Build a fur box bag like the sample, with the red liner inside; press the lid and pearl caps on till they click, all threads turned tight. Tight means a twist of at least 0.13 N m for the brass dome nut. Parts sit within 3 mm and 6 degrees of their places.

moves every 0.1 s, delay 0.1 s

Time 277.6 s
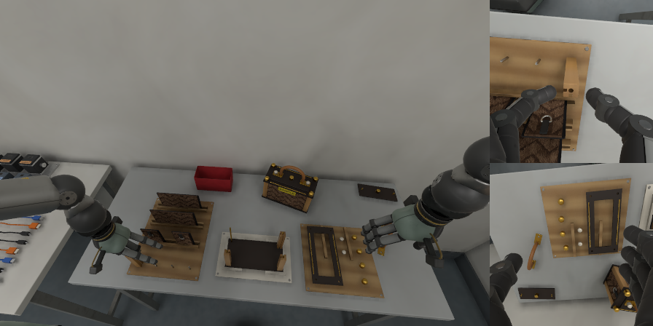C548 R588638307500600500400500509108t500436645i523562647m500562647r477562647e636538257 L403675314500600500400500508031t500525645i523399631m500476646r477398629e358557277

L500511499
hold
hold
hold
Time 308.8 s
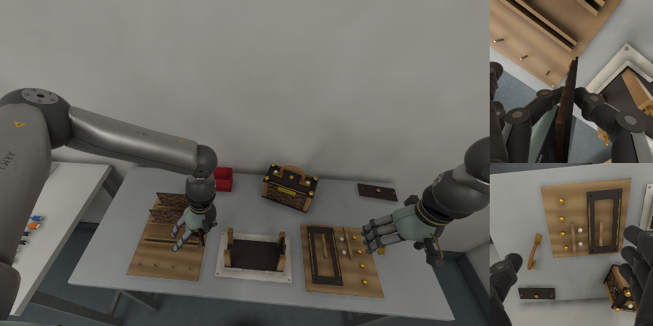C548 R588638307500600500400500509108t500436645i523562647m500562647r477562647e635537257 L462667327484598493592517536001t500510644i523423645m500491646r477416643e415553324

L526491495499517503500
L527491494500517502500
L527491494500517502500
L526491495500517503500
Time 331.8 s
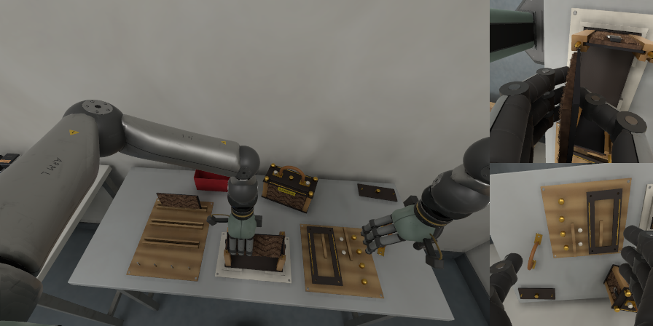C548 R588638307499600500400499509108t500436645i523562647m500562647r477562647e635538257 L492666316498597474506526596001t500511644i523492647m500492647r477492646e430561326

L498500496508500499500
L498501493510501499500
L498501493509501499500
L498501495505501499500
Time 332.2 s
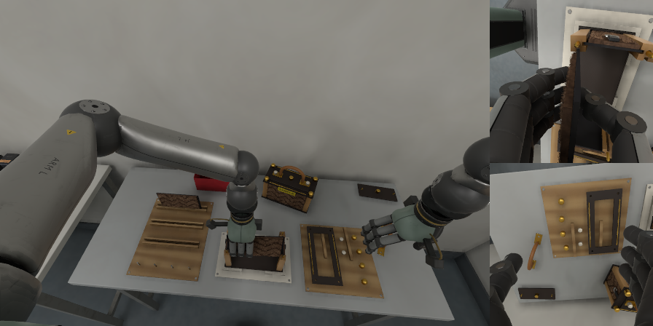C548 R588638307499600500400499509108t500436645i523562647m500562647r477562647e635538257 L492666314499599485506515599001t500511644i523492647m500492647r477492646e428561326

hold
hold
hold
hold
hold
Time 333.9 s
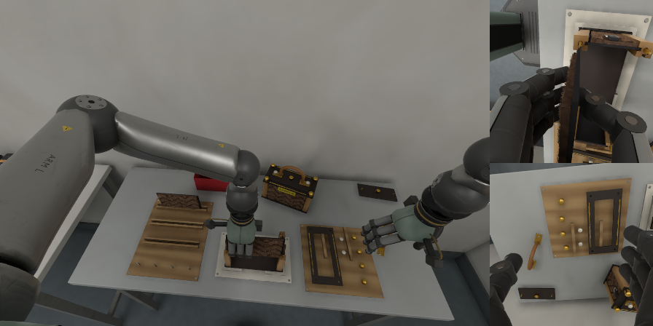C548 R588638307499600500400499509108t500436645i523562647m500562647r477562647e635538257 L492663314498599484508516598001t500511644i523492647m500492647r477492646e428559326

L499499499497501501500
L499499499497501501500
L499498500498501501500
L499498500498501501500
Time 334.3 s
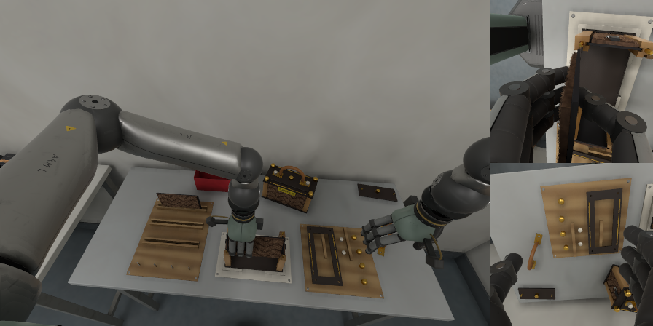C548 R588638307499600500400499509108t500436645i523562647m500562647r477562647e635538257 L492663314496598480508520598001t500511644i523492647m500492647r477492646e430559326

L499499500497500501500
L499499500497500501500
L499498500498501500500t500475486i500518492r500515493
L499498499499501500500
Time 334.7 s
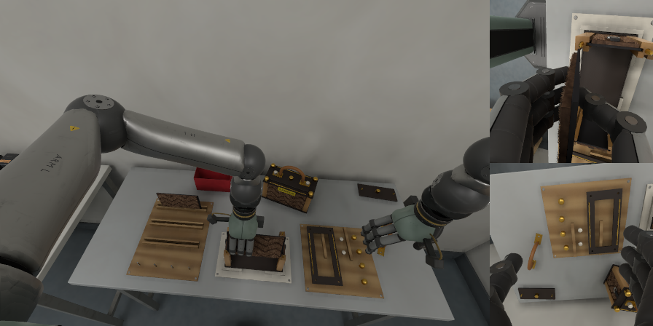C548 R588638307499600500400499509108t500436645i523562647m500562647r477562647e635538257 L492662314494597476509524597001t500511644i523492647m500492647r477492646e431559326

L499499499
hold
hold
L499503499500498499500
L499506498500497498500
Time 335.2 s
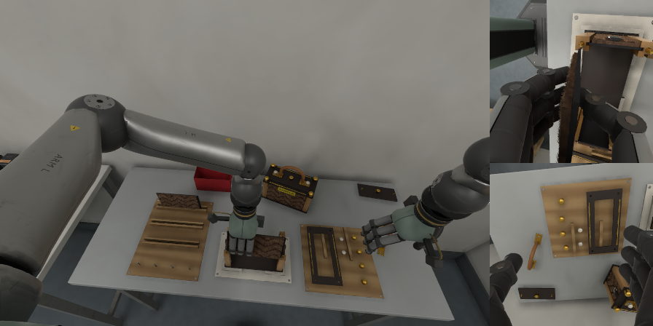C548 R588638307499600500400499509108t500436645i523562647m500562647r477562647e635538257 L492662314494597476509525596001t500511644i523492647m500492647r477492646e432559326

L498507498
L498505499
L499504499
hold
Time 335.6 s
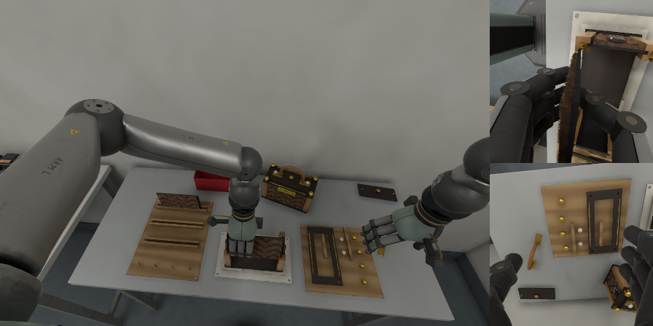C548 R588638307499600500400499509108t500436645i523562647m500562647r477562647e635538257 L492665314496597475507525597001t500511644i523492647m500492647r477492646e431561326

L499501499
hold
hold
L498499500
L499499500500499500500
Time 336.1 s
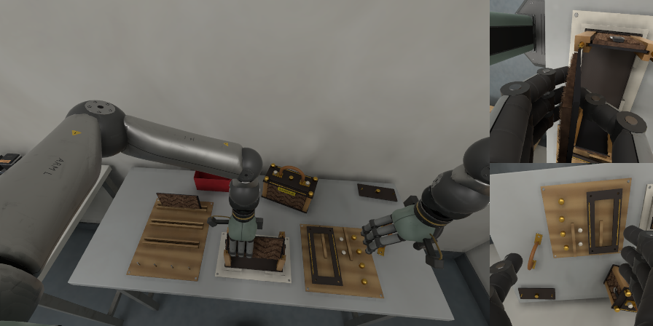C548 R588638307499600500400499509108t500436645i523562647m500562647r477562647e635538257 L492666314496597476507525597001t500511644i523492647m500492647r477492646e430561326

L499499502
L499499502500499500500
L499499503500498500500
L499500502
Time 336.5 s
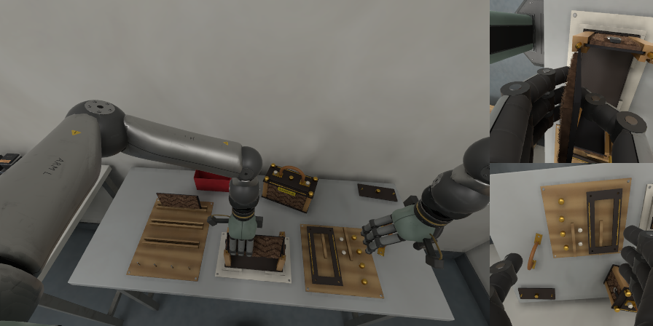C548 R588638307499600500400499509108t500436645i523562647m500562647r477562647e635538257 L492665315496597475506525597001t500511644i523493647m500492647r477492646e430561326

L499500499504499499500
L499501496508500499500e499495501
L499501494510501499500e500495501
L498502493509501499500
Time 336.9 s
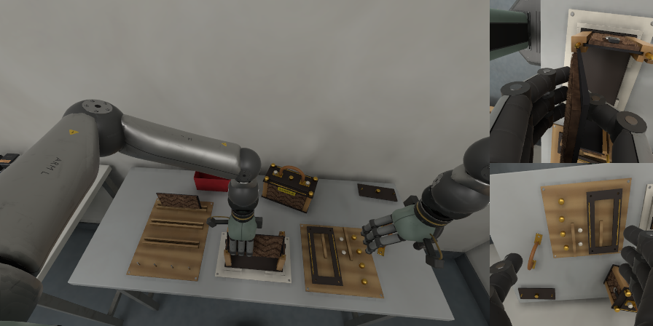C548 R588637307499600500400499509108t500436645i523562647m500562647r477562647e635537257 L492665315497598482505518598001t500511644i523493647m500492647r477491646e430559326

L498501495505501499500
hold
hold
L498496499
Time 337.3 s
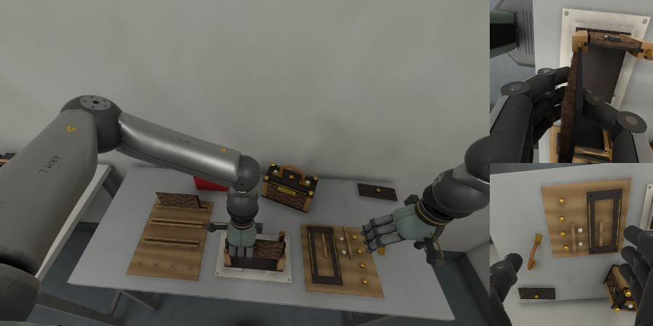C548 R588637307499600500400499509108t500436645i523562647m500562647r477562647e635537257 L492665314498599489506512599001t500511644i523493647m500492647r477491646e429559326

L498491499
L499491499499500499500
L499494498498500499500
L499497499497500500500
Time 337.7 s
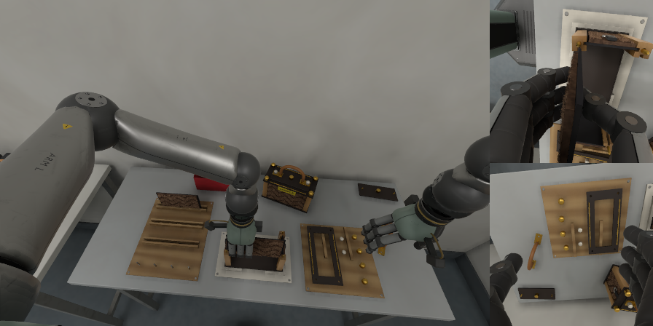C548 R588637307499600500400499509108t500436645i523562647m500562647r477562647e635537257 L492663314498599488506512599001t500511644i523493647m500492647r477491646e428557326

L499498500497500500500
L499499500497500499500
L499499500497499499500
L499499499497499500500
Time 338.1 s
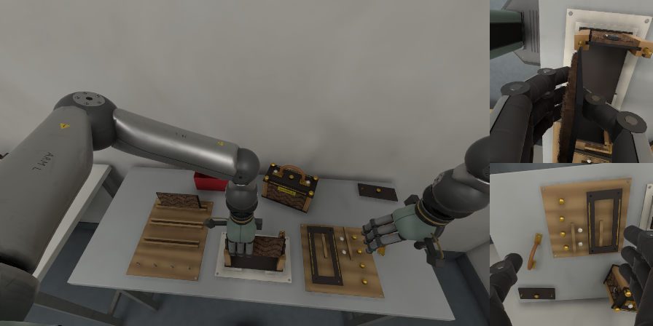C548 R588637307499600500400499509108t500436645i523562647m500562647r477562647e635537257 L492662314499599484506516598001t500511644i523493647m500492647r477491646e428557326

L499499499497500500500
L499499500497500499500
L499499500497500499500t500475487i500517491r500517492
hold
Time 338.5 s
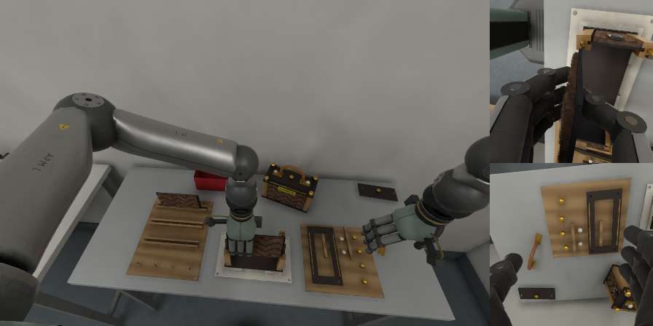C548 R588637307499600500400499509108t500436645i523562647m500562647r477562647e635537257 L492662314499598479506521598001t500511644i523493647m500492647r477491646e427558326

L499499500498500500500
L499499500
hold
hold
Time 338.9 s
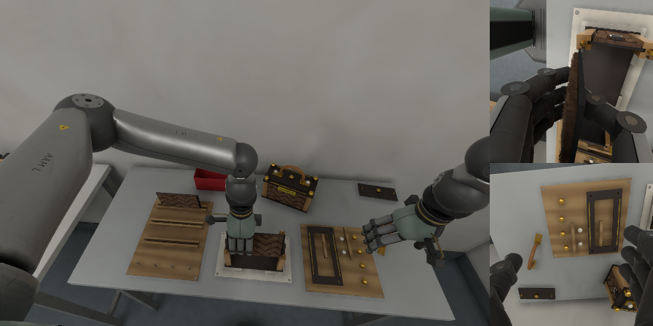C548 R588637307499600500400499509108t500436645i523562647m500562647r477562647e635537257 L492662314500597476506524597001t500512645i523493647m500492647r477492646e427558326

L499502499501500501500
L499505499501501502500
L499506499501501501500
L499505499
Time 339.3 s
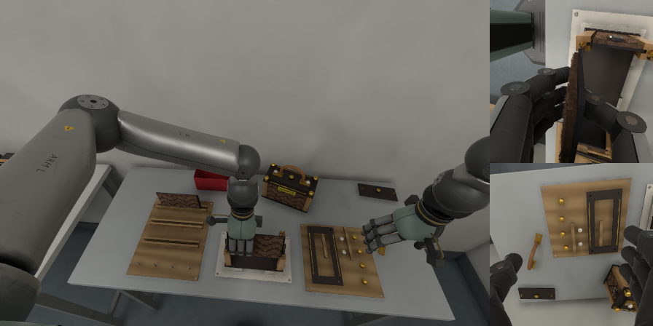C548 R588637307499600500400499509108t500436645i523562647m500562647r477562647e635537257 L492663314498597477506523597001t500512645i523493647m500492647r477492646e429559326

L499504499
hold
L498501499
hold
hold
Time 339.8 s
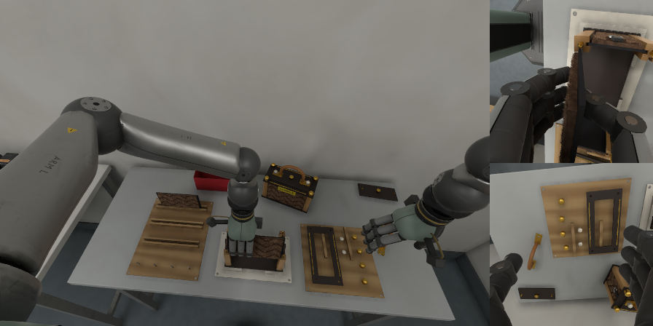C548 R588637307499600500400499509108t500436645i523562647m500562647r477562647e635537257 L492665315498597477506523597001t500512645i523493647m500492647r477492646e429560326

L499500499
L499499499500499500500
L499499500
L499499502500499500500
L499500503500498500500
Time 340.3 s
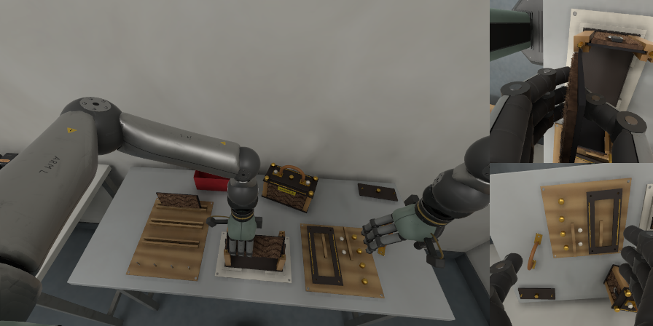C548 R588637307499600500400499509108t500436645i523562647m500562647r477562647e635537257 L492665315498597477505523597001t500512645i523493647m500492647r477492646e429560326

L499500502501498500500
L499500499504499500500
L499500496508500499500
L498501493510501499500
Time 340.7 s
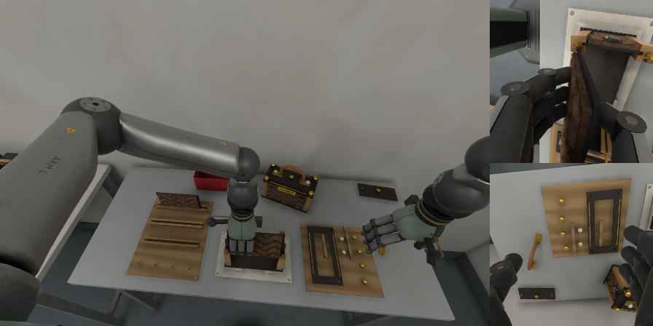C548 R588637307499600500400499509108t500436645i523562647m500562647r477562647e635537257 L492665315498598481504519598002t500512645i523494646m500493647r477492646e429560326

L498501493509501499500
L498501495505501499500
Lt500474486i500515493
hold
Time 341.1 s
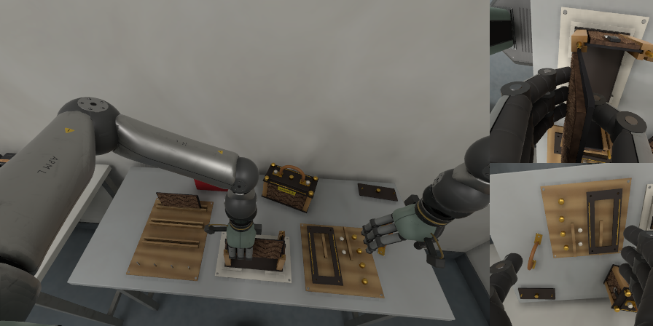C548 R588637307499600500400499509108t500436645i523562647m500562647r477562647e635537257 L492666314499600491505509599001t500512645i523493646m500493647r477492646e428560326

L499499499
hold
L499502498502500500500
L499504497504500499500
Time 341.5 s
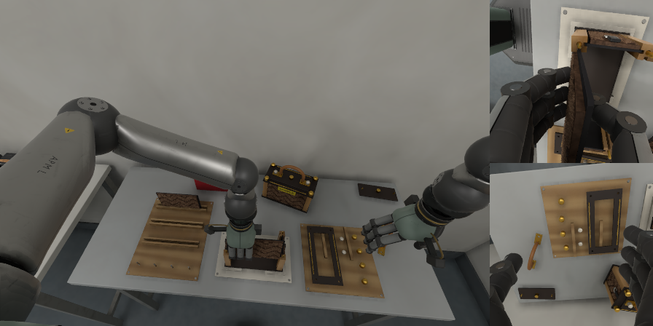C548 R588637307499600500400499509108t500436645i523562647m500562647r477562647e635537257 L492666314499600491505509599001t500512645i523493647m500493647r477492646e428560326

L499506496505500499500
L498509496505500499500
L498523497504500499500
L499537499
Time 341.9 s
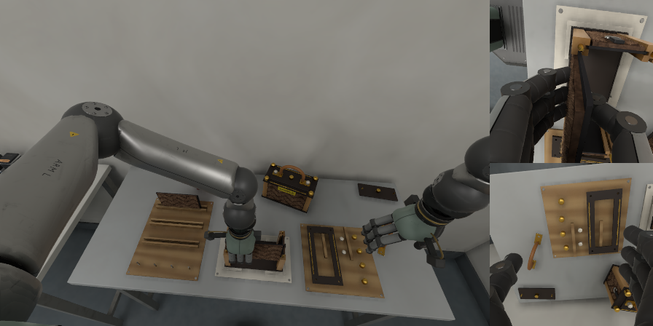C548 R588637307499600500400499509108t500436645i523562647m500562647r477562647e635537257 L492670313500600498505502600001t500512645i523493647m500493647r477492646e428562325

L499543499e508526495
L499541499e508523495
L499529497
L498517495500501500500
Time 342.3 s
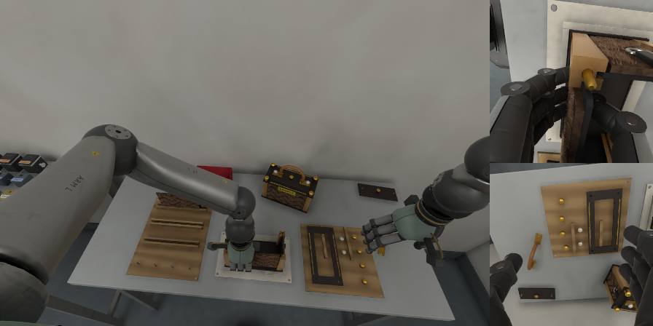C548 R588637307499600500400499509108t500436645i523562647m500562647r477562647e635537257 L492688313500600499505501600001t500512645i523493647m500493647r477492646e431572323

L499507496
hold
L499500497500500499500
hold
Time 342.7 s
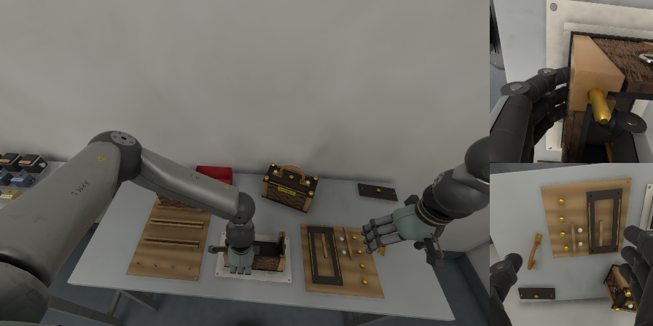C548 R588637307499600500400499509108t500436645i523562647m500562647r477562647e635537257 L492691312500600499506501600001t500512645i523493647m500493647r477492646e433576323

hold
L499499499
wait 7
Lt500475486i500515493m500516492r500515492
Lt500487495i500507497m500508497r500508497
Lt500501500i500500501m500501500r500500501
Li500499500m500499500r500499500
hold
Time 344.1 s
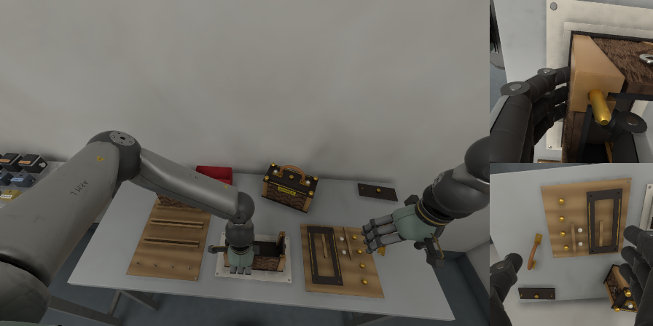C548 R588637307499600500400499509108t500436645i523562647m500562647r477562647e635537257 L492691312501600499506501600004t500514646i523492647m500492647r477491647e432575323

Lt500500499i500499499m500499499r500499499
Lt500500499i500498499m500498499r500498499
Lt500504500i500494500m500494500r500495500
Lt500509499i500490500m500490500r500491500
Lt500511499i500489500m500489500r500490500
Lt500507500i500492500
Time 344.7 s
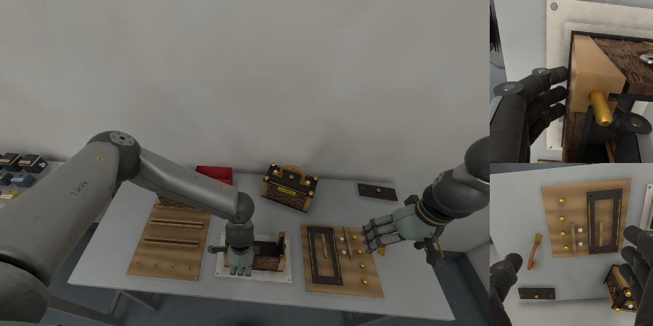C548 R588637307499600500400499509108t500436645i523562647m500562647r477562647e635537257 L492691312501600499506501600014t500518645i523487647m500486647r477486646e432576323

Lt500502500
hold
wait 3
L500499500
hold
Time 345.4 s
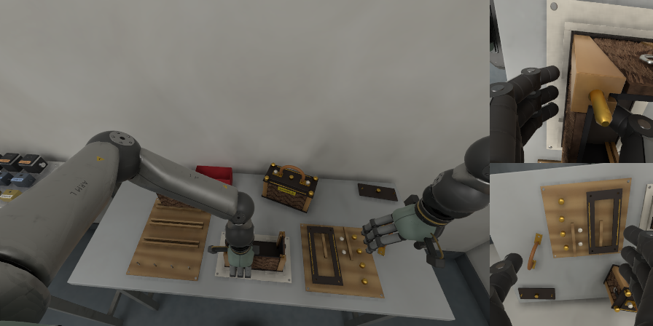C548 R588637307499600500400499509108t500436645i523562647m500562647r477562647e635537257 L492691312501600499506501600028t500524645i523479647m500478646r477479646e432575323

L500499499
hold
hold
L499497499
L498487499
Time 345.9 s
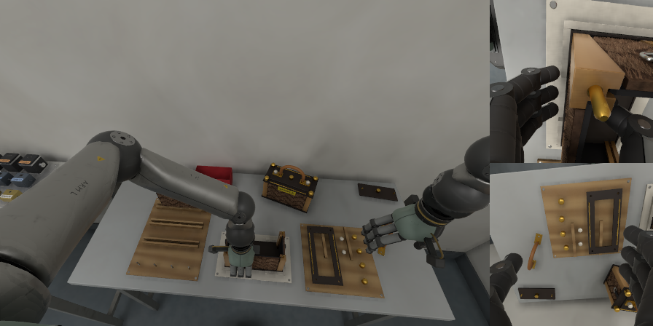C548 R588637307499600500400499509108t500436645i523562647m500562647r477562647e635537257 L492691312501600499506501600028t500524645i523479647m500478646r477479646e432575323

L497473499
L498457500500500501500
L498448502501499501500
L495450507501492501500
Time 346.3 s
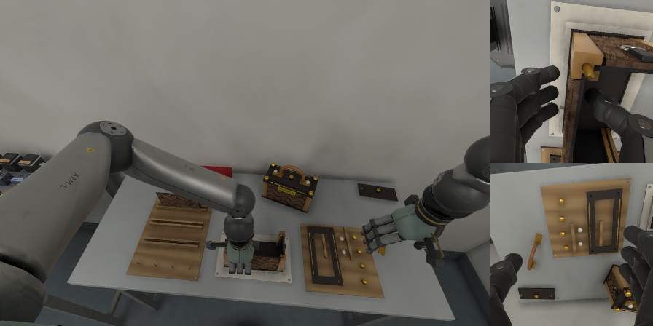C548 R588637307499600500400499509108t500436645i523562647m500562647r477562647e635537257 L492680312501600499506501600028t500524645i523479647m500478646r477479646e430569324

L489461511500483501500e487475502
L482478519499471500500e479485499
L477493524500462500500
L473499526500458500500
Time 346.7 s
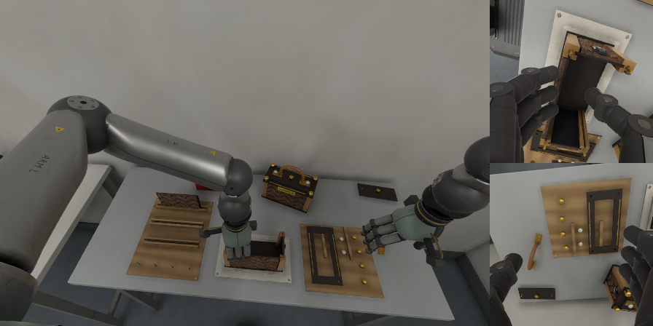C548 R588637307499600500400499509108t500436645i523562647m500562647r477562647e635537257 L486663319500600500473500596028t500524645i523479647m500478646r477479646e420559325

L474499525500459500500
L474499525500458500500
L474500525500457500500
L474500526500457500500e482501494
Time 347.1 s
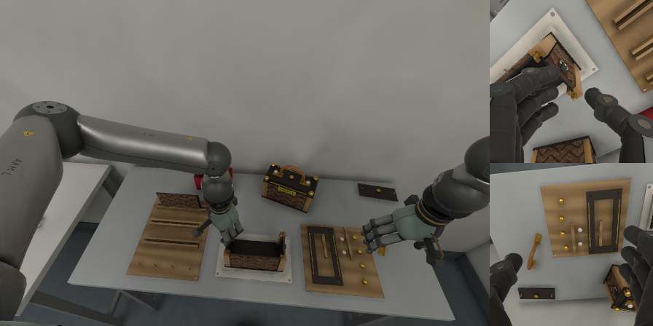C548 R588637307499600500400499509108t500436645i523562647m500562647r477562647e635537257 L475663331500600499421500561028t500524645i523479647m500478646r477479646e409561321

L474499526500457500500
L475499526501458500500
L475500525500459500500
L474500525500458500500
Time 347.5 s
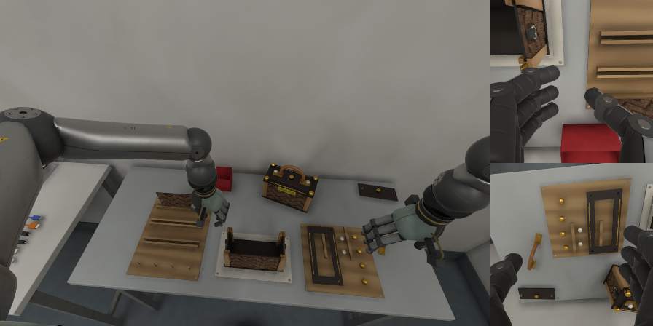C548 R588637307499600500400499509108t500436645i523562647m500562647r477562647e635537257 L466663341500600500400500510028t500524645i523479647m500478646r477479646e403561319

L473499525500457500500
L475499525501458500500
L475499526501458500500e496502498
L475499526500458500500e498500499
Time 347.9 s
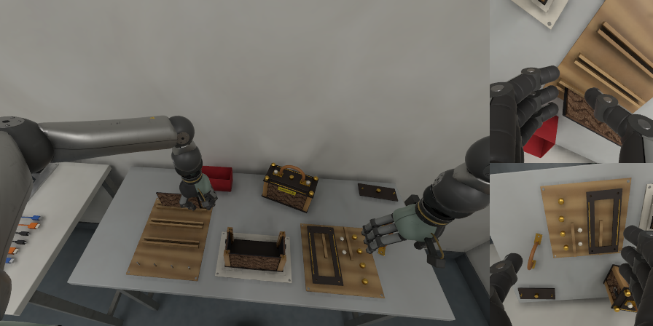C548 R588637307499600500400499509108t500436645i523562647m500562647r477562647e636537257 L455663352500600499415500448028t500524645i523479647m500478646r477479646e398563316

L475499525500459500500
L474501525500458501500
L476504523500460500500
L483514516501472500500
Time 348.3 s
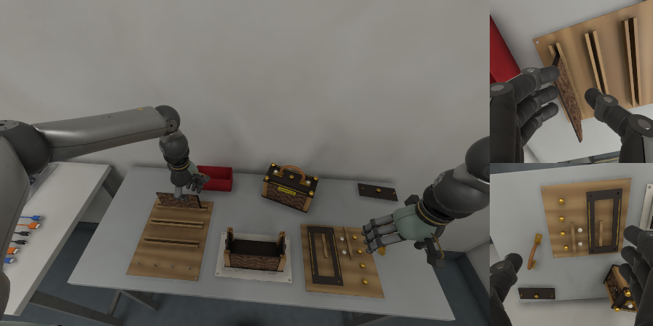C548 R588637307500600500400499509108t500436645i523562647m500562647r477562647e636537257 L444663364500600499463499407028t500524645i523479647m500478646r477479646e397565316

L490523509501484500500
L496517503
L499505500
hold
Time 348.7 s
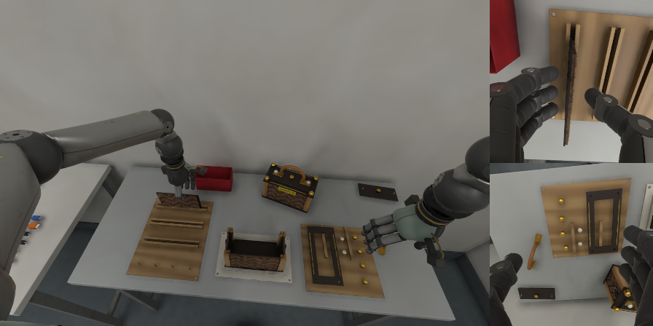C548 R588637306500600500400500509108t500436645i523562647m500562647r477562647e636537256 L439670369501600499492499400028t500524645i523479647m500478646r477479646e399569315

hold
hold
hold
L500513499500499500500
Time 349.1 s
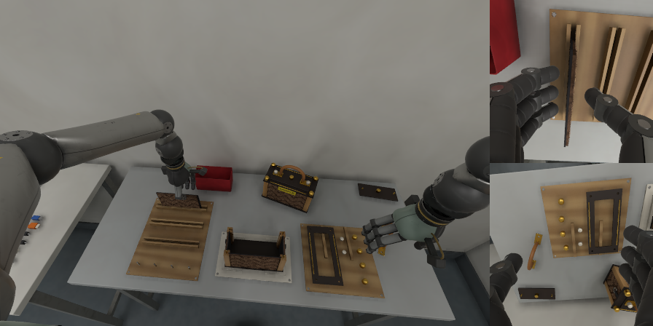C548 R588637306500600500400499509108t500436645i523562647m500562647r477562647e636537257 L439670369501600500491500400028t500524645i523479647m500478646r477479646e399570315

L500527499
L499537499
L499540499e519519502
L499535498
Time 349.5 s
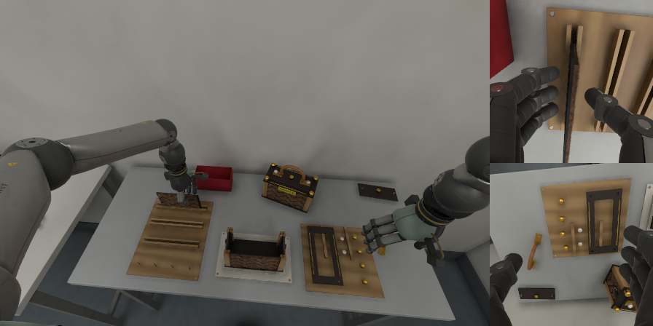C548 R588637307500600500400500509108t500436645i523562647m500562647r477562647e636537257 L439681370501600499492499400028t500524645i523479647m500478646r477479646e403575315

L500527498
L499514499
L499503499
hold
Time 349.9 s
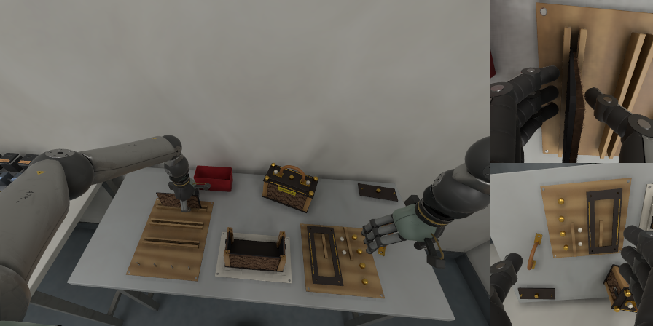C548 R588637306500600500400500509108t500436645i523562647m500562647r477562647e636537256 L439693369501600499492499400028t500524645i523479647m500478646r477479646e408581315

hold
Lt500499500i500502500m500501500r500501500
Lt500496500i500505500m500505500r500504500
Li500505500
Lt500496500i500505500m500505500r500504500
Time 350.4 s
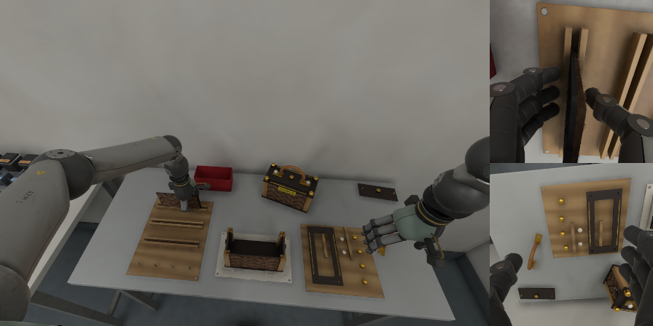C548 R588637306499600500400499509108t500436645i523562647m500562647r477562647e636537256 L439693370501600500492500400022t500521645i523482647m500482647r477482646e408581315

Lt500496500i500505500m500505500r500504500
Lt500496500i500505500m500505500r500504500
Lt500496500i500505500m500505500r500504500
Lt500496500i500505500m500505500r500504500
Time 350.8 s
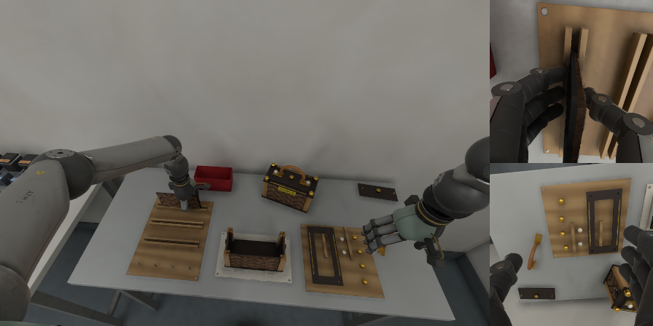C548 R588637306500600500400499509108t500436645i523562647m500562647r477562647e636537256 L439693370501600500492500400013t500518645i523487647m500487647r477486646e408581315

Lt500496500i500505500m500505500r500504500
Lt500496500i500505500m500505500r500504500
Lt500496500i500503500m500505500r500504500
L499500498t500501500i500500499m500500499r500504500
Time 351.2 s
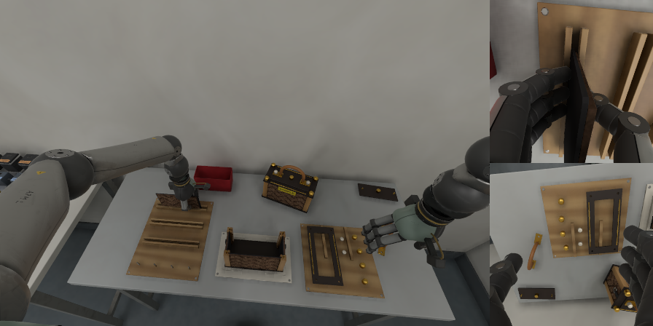C548 R588637306500600500400499509108t500436645i523562647m500562647r477562647e636537256 L439693370501600500492500400005t500514645i523491647m500491647r477491646e408581315

L499500498i500500499m500500499r500504500
Lt500494497i500505498m500505498r500502499
Lt500482493i500510497m500510497r500506497
Lt500474486i500515494m500515494r500512494
